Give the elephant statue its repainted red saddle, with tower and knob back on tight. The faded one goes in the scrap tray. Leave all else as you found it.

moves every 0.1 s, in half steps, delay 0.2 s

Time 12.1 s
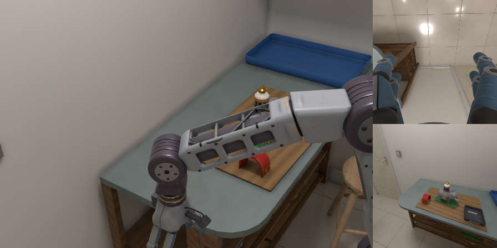C535 R479714434501600500443500418126t518426647i518574647m482574647r482426647e570623427

hold
B500497500
B500488500
B500476500
B500464500
B499453500
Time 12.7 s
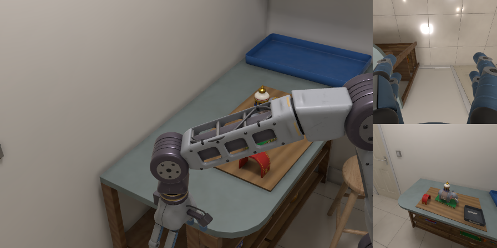C535 R482714438501600500443500418126t518426647i518574647m482574647r482426647e573623431

B499445500
B500439500
B500435500
B500434500
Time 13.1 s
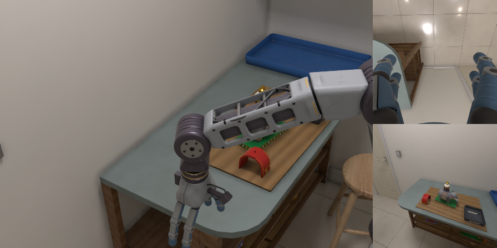C535 R495714457501600500443500418126t518426647i518574647m482574647r482426647e585623449

B500435500
B499438500
B499443500
B500451501
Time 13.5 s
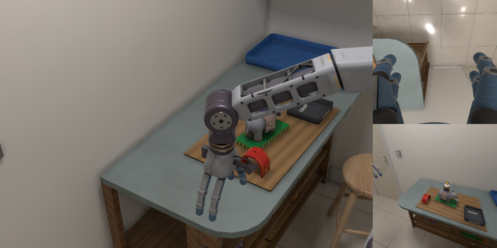C535 R511714479501600500443500418126t518426647i518574647m482574647r482426647e602623472

B500460501
B500471500
B500483499
hold
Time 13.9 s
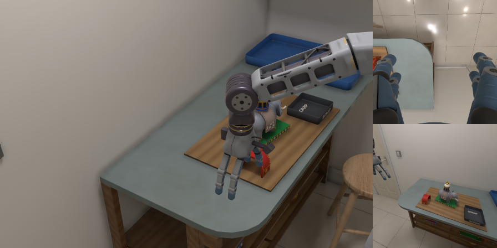C535 R521714494500600500443500418126t518426647i518574647m482574647r482426647e612623487

hold
hold
hold
hold
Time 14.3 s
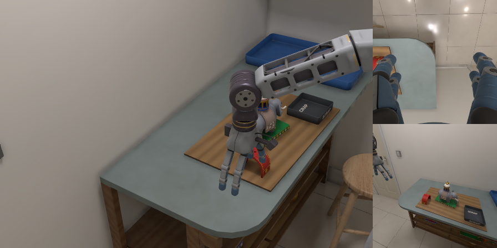C535 R522714495501600500443500418126t518426647i518574647m482574647r482426647e613623488

R503476510500508500500t500502500i500498500m500498500r500502500
R505454524500520500500t500506500i500494500m500494500r500506500
R511450546500536500500t500509500i500491500m500491500r500509500
R515458564500552500500t500510500i500490500m500490500r500510500
R518468576500574500500t500509500i500490500m500490500r500510500
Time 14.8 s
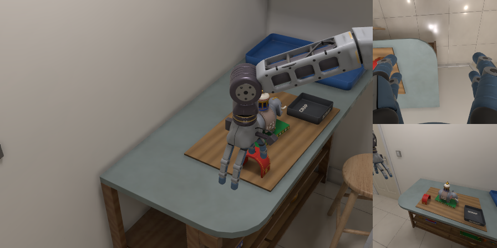C535 R523708499500600500435500424123t518430647i518569647m482569647r482431647e615623489

R517478580500590500500t500507500i500489500m500489500r500510500
R518486583501600498500t500506500i500489500m500489500r500511500
R518488583501604498500t500505500i500489500m500489500r500511500
R517494585500606500500t500506500i500489500m500489500r500511500
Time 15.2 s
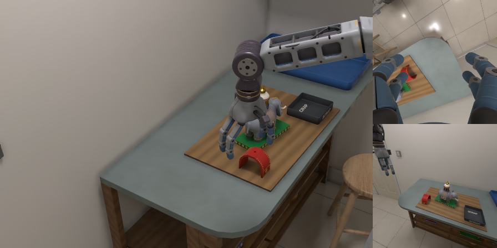C535 R527701515500600499404500472099t518441647i518557647m482557647r482443647e617622492

R519496584502606501500t500507500i500489500m500489500r500511500
R519500584503606500500t500508500i500489500m500489500r500511500
R519500584501606498500t500508500i500489500m500489500r500511500
R517502585500608500500t500509500i500488500m500488500r500512500
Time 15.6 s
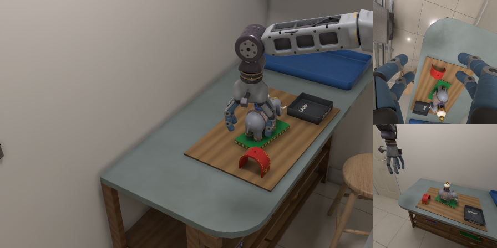C535 R531700533500600500412500548078t518449647i518544647m482544647r482456647e617623497

R518502583502608501500t500509500i500488500m500488500r500512500
R518504583502606501500t500509500i500488500m500488500r500512500
R519506584500606500500t500509500i500494500m500494500r500506500
R519506584500606500500t500510500i500495500m500495500r500505500
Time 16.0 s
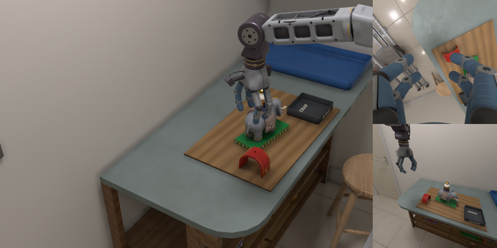C535 R535701551500600500473500596054t518460647i518530647m482530647r482469647e615624503

R518508583501606498500t500511500
R518508583501608498500t500505499i500492498m500492498r500509498
R517510585502608501500t500517494i500474490m500474490r500526490
R519510584502606501500t500503500i500501500m500501500r500499500
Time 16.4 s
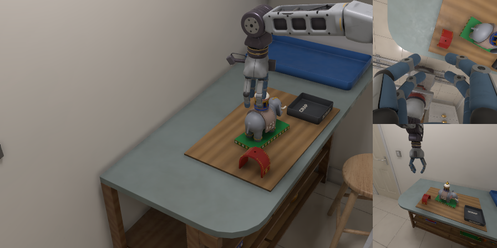C535 R539702569500600499549500587036t518472647i518524647m482524647r482476647e611626511

R518510583500606500500
R518510583500606500500
R518510583501606498500
R518510583501604498500
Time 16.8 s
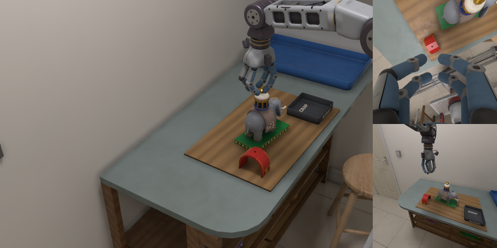C535 R543704587500600499596500526027t518477646i518520646m482520646r482480646e608630521

R518512583500598500500
R519512584502582501500
R518514583502564501500
R516512569500544500500
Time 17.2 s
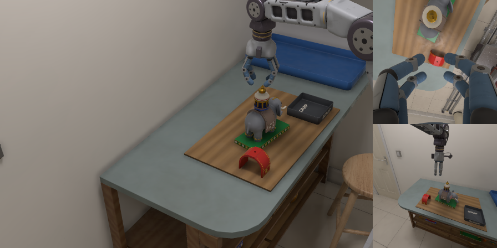C535 R547706605500600499589500454031t518476647i518524647m482524647r482476647e605636532

R512508551500526500500
R506504529501512498500
hold
hold
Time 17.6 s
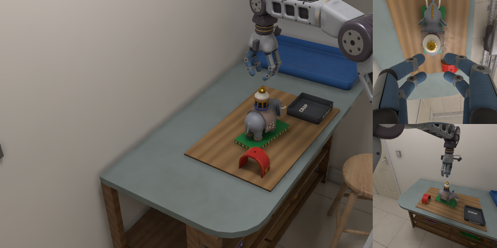C535 R550709619500600499572500431032t518476647i518524647m482524647r482476647e604642540

hold
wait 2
R498500499
hold
hold
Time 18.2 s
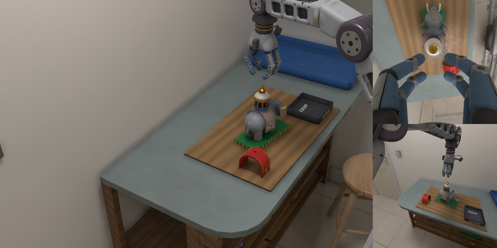C535 R551709619500600500572500430032t518476647i518524647m482524647r482476647e603642540

hold
R494526498
R490554497
R491574498502498501500
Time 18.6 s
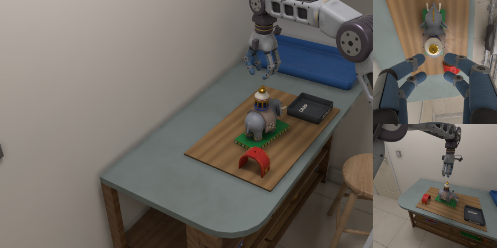C535 R550711619500600500572500431032t518476647i518524647m482524647r482476647e603642540

R496576499
R498562499
R497542500
R500518500
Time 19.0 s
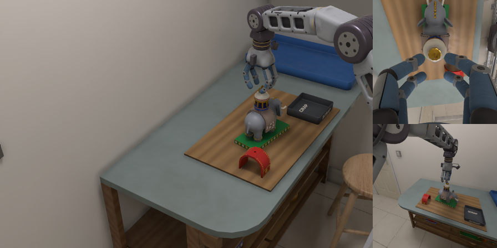C535 R549726619500600500573500431032t518476647i518524647m482524647r482476647e602643541

hold
hold
hold
R500500500t500502500i500498500m500498500r500502500
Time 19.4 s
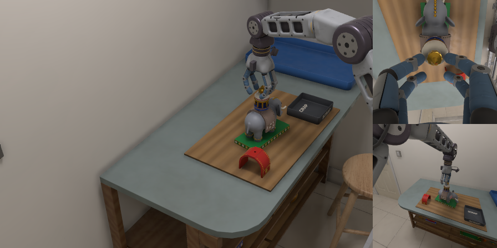C535 R549728619500600501573500431032t518476647i518524647m482524647r482476647e602644542

Rt500506500i500495500m500495500r500505500
hold
Rt500506500i500495500m500495500r500505500
Rt500501500i500495500m500495500r500505500
Ri500499500m500495500r500505500
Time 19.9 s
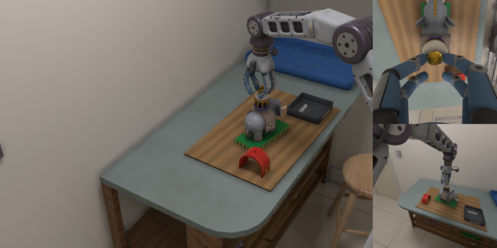C535 R549728619500600501573500431023t518481647i518520647m482519647r482481647e602644542

Rt500510496i500487495m500489496r500511496
Rt500519492i500476489m500479490r500521490
R500502500500498500500t500525488i500467483m500472484r500528484
R501500498498492499500t500523489i500468484m500480488r500520488
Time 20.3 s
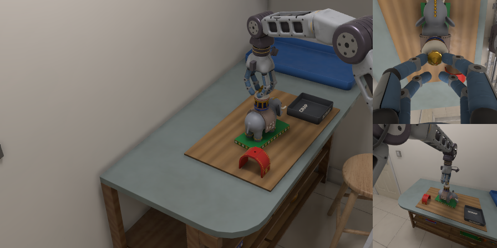C535 R549728619500600501573500431020t518482647i518518646m482508643r482492643e602644542

R501500498498482499500t500524489i500467484m500481490r500519490
R505500496500466500500
R508500496500448500500
R511498496500424500500
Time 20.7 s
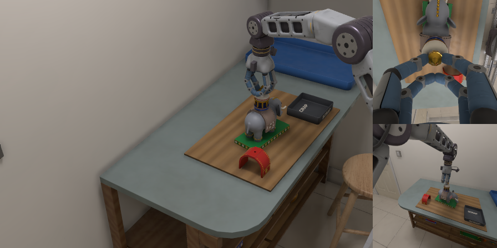C535 R549728618500600500582500442017t519484646i518517646m482505642r482495642e602644542

R515500496500402500500
R517500498500390500500
R519500502500388500500
R516500505500388500500
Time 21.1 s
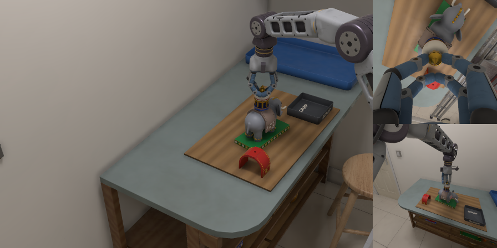C535 R552728617500600500600500505017t519484646i518518646m482505642r482495642e603642541

R516500509501388498500
R513500512501388498500
R509500514500388500500
R507498518500388500500
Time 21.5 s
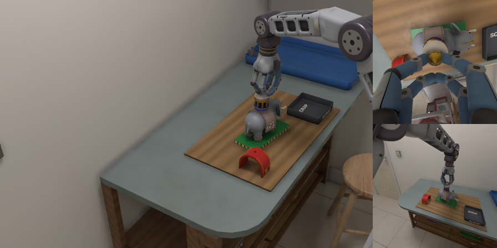C535 R555728619500600500564500577017t519484646i518517646m482505642r482495642e605642541

R504498518500388500500
R498500519501388498500
R494500518501388498500
R492498517500386500500
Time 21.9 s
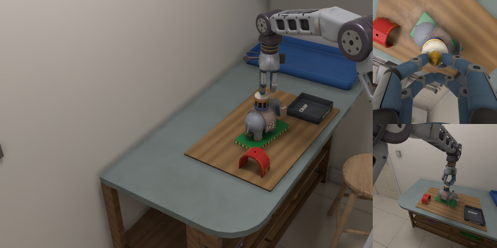C535 R556728622500600500487500599017t519484646i518517646m482505642r482495642e605643543

R489500514500386500500
R486500512500388500500t500522490i500469484m500482490r500518490
R483498510500388500500
R481498506500388500500
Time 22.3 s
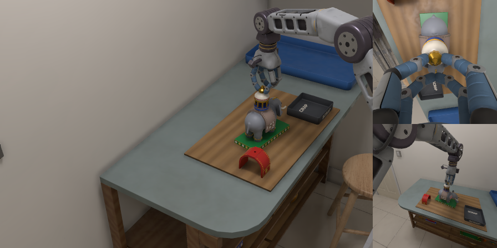C535 R555728625501600500418501557017t519484646i518517646m482505642r482495642e603646546

R482498501502388501500
R481500498500388500500
R482500494500388500500
R483500490500388500500m500483491r500517491
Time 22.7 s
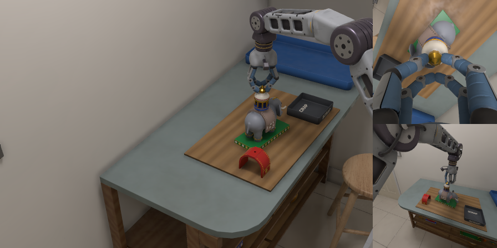C535 R551728626500600500402500478017t519484646i518517646m482505642r482495642e601648547

R484498488500388500500
R488498486500388500500
R490500483500388500500
R494500481500388500500
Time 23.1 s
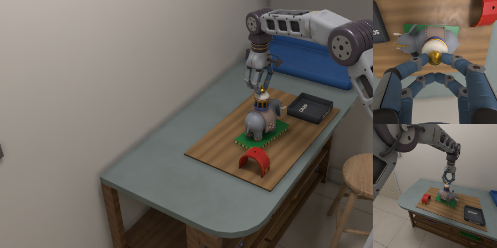C535 R548728624500600500450500413017t519484646i518517646m482505642r482495642e600648546

R499498482500392500500t499521491i501470485m500484491r500516491
R501498486500412500500
R503500490500436500500
R502500494500464500500i501471485
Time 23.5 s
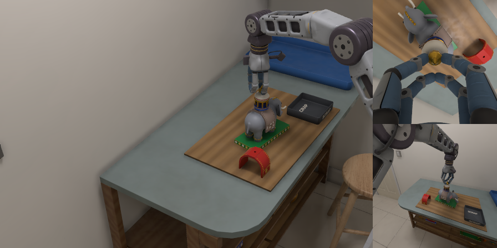C535 R547728621500600500523500403017t519484646i518517646m482505642r482495642e600646544

Ri501471486
Rt500520491i501471486m500485492r500515492
Ri501472486
Rt500515494i501478491m500489495r500511495
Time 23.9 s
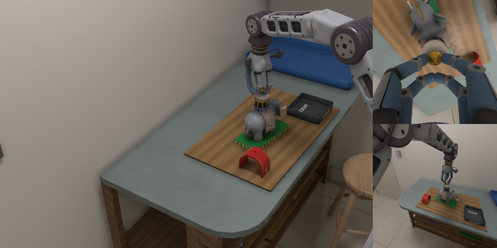C535 R548728620499600500538500408018t519483647i518518647m482506643r482494643e601645543

Rt500505498i500492497m500496498r500504498
Rt499500500i500500501m500501500r500499500
R500500500500504500500t500499500i500501500
R499500502500508500500
R498502503500520500500t500500499i500501500m500501500r500499500
R498502506500538500500t500498499i500502499m500502500r500498500
R500500510500570500500t500494499i500505499m500510501r500491501
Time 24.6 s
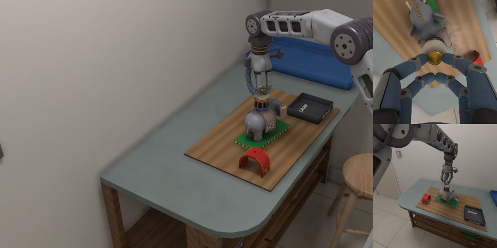C535 R547728620500600500531500405022t519481647i518520647m482507643r482493643e600645543

R501498516500598500500t500494500i500505499m500512502r500488502
R502498517500612500500t500497500i500503500m500512503r500489503
R505500516499614502500t500500501i500500501r500492502
R509500514499614502500m500505502r500495502
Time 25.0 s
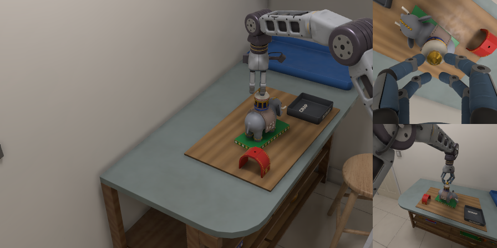C535 R548728623500600500468500405033t518475646i518524646m482518645r482482645e600647545

R513502512500614500500t500501500i500499500
R514500508500614500500
R515500506499614502500
R518500503499614502500
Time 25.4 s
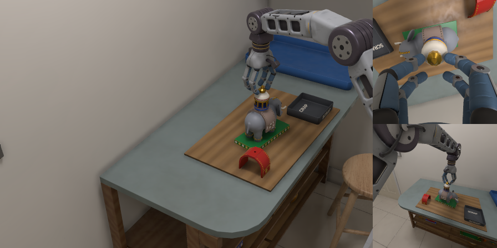C535 R550728626500600500408500461030t518477647i518523647m482522647r482478647e601648547

R518500499500614500500
R516500495500614500500
R515500494500614500500
R513500490500614500500
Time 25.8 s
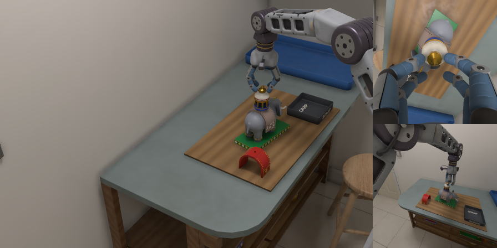C535 R554728626500600500410500543030t518477646i518523647m482523647r482478647e603646546

R511498486500614500500
R508500483499614502500
R505500484499614502500
R500500483500614500500
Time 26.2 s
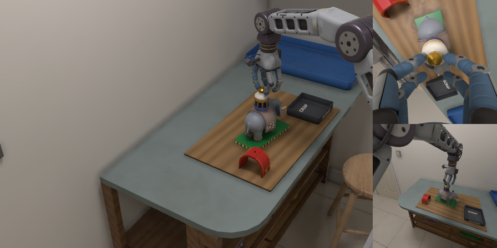C535 R556728623500600500472500596030t518477646i518523647m482523647r482478647e604644544

R496500482500614500500
R492500484500614500500
R492500487500614500500
R488500489500614500500
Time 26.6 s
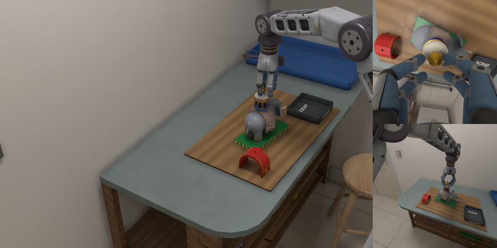C535 R555728619500600500553500585030t518477646i518523647m482523647r482478647e605642541

R486500492499614502500
R482500494499614502500
R482500497500614500500
R483500500500614500500
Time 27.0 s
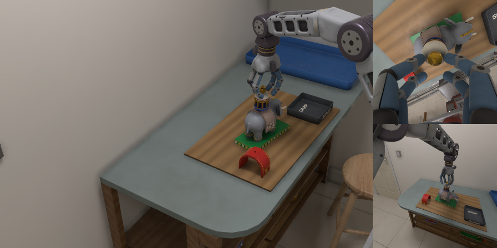C535 R553728618500600499598500518030t518477646i518523647m482523647r482478647e604642541

R484500505500610500500
R488500506500592500500
R491502506500566500500
R496500502500536500500
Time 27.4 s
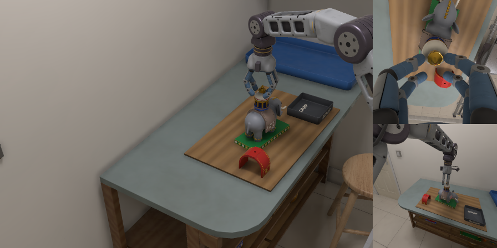C535 R549728618500600500583500444030t518477646i518523647m482523647r482478647e602644542

R499500502
hold
hold
Rt500501500i500498500m500498500r500502500
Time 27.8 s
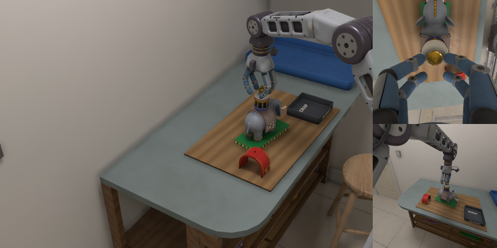C535 R549728619500600500573500431030t518477646i518523647m482523647r482478647e601644542

Rt500504500i500495500m500495500r500505500
hold
Rt500504500i500495500m500495500r500505500
Rt500504500i500498500m500495500r500505500
Rt500504500i500500499
Rt500503499i500494498m500496498r500504498
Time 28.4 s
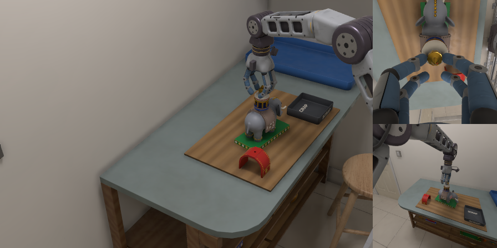C535 R549728619500600500573500431022t518481646i518519647m482517647r482483647e601644542

Rt500509496i500483494m500486494r500514494
Rt500516493i500473489m500478489r500522489
Rt500518492i500472487m500478489r500522489
R501500498500496500500t500519492i500471487r500517491
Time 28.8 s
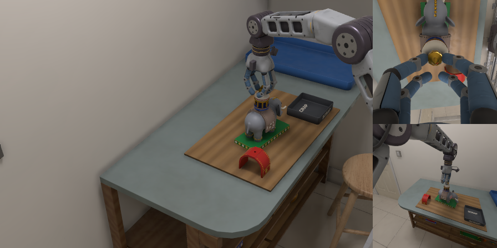C535 R549728619500600500573500431019t519483646i518518646m482508643r482492643e601644542

R504500498500478500500i500472487
R506500495500452500500
R511500496500422500500
R514500495500400500500
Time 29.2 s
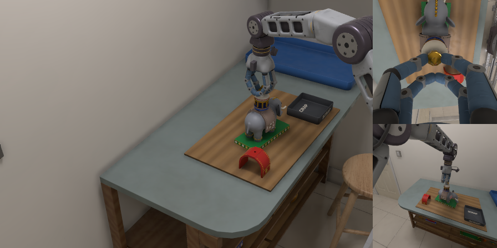C535 R549728618500600500580500440017t519483646i518517646m482505642r482495642e602643542

R517500498500388500500
R517500500500386500500
R516498505500386500500
R516500509502386501500
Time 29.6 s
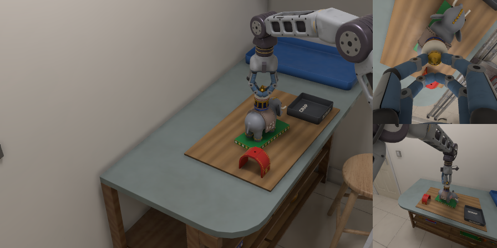C535 R552728617500600499600500510017t519483646i518517646m482505642r482495642e604642541

R514500511502386501500
R510498513501386498500
R508500516501386498500
R504500518500386500500
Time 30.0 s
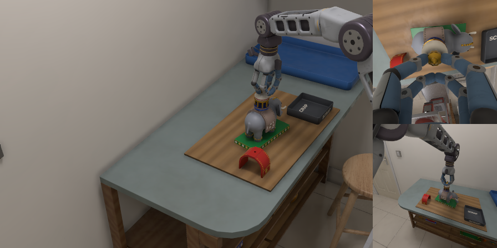C535 R556728619500600500560500580017t519483646i518517646m482505642r482495642e605642541

R500498517500386500500
R497498518501386498500
R492498517501386498500
R489500514500386500500
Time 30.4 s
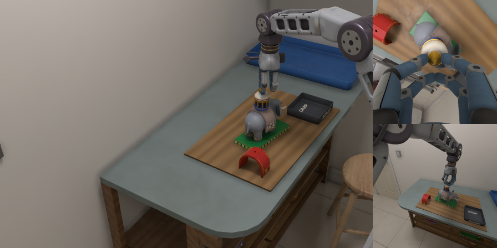C535 R556728623500600500480500598017t519483646i518517646m482505642r482495642e605644544

R486500512500386500500
R486498509500386500500
R484498505500386500500
R483500502500388500500
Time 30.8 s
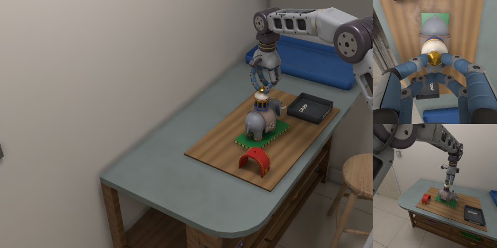C535 R554728626500600500414500551017t519483646i518517646m482505642r482495642e603647546

R483498500500388500500
R484498495500386500500
R484498491500386500500
R487498488500386500500
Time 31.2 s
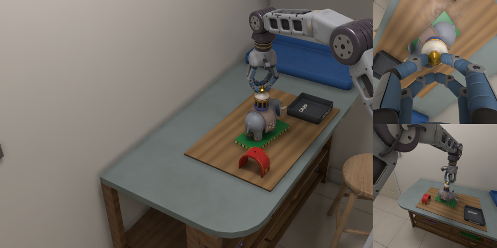C535 R551728626500600500405500470017t519483646i518517646m482505642r482495642e601648547

R488498486500386500500
R492498484500386500500
R496498482500386500500
R500500483501390498500
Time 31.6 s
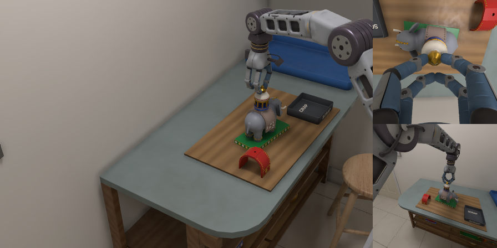C535 R548728624500600500459500409017t519483646i518517646m482505642r482495642e600647546

R502500487501410498500
R503498490500436500500
R502498494500464500500
hold
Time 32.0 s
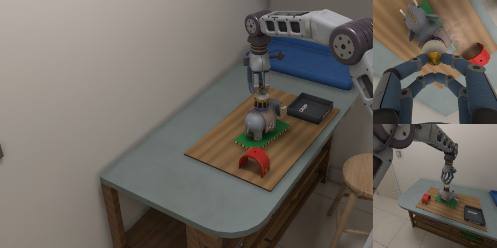C535 R548728620500600500529500404017t519483646i518517646m482505642r482495642e601645543

hold
Rt500520491i500473488
Rt500515494i500479492m500487494r500512494
R500500500t500505498i500493498m500496498r500504498
R500500500500502500500t500499500i500500499m500501500r500499500
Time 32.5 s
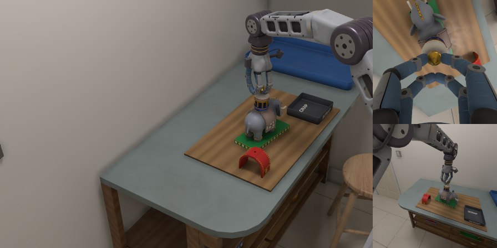C535 R548728620500600500539500408018t519483646i518517646m482506642r482495642e601645543

R500500500500504500500i500501500
R499500502500508500500t500499500
R499500504500520500500i500501500m500501500r500499500
R498500506500538500500t500497500i500502500m500502500r500498500
R499500512500570500500t500495500i500505500m500509502r500491502
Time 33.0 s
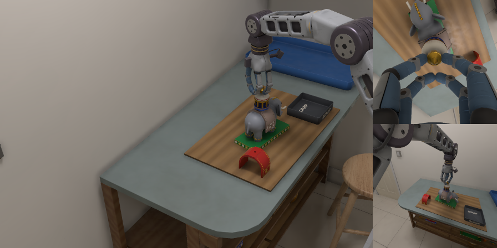C535 R548728620500600500534500406022t519481647i518519647m482507643r482493643e600645543

R501500516500598500500t500496500m500512503r500488503
R502500517499612502500i500502500m500511503r500488503
R505500516499614502500t500501500m500508502r500492502
R509500514500614500500t500501500r500495501
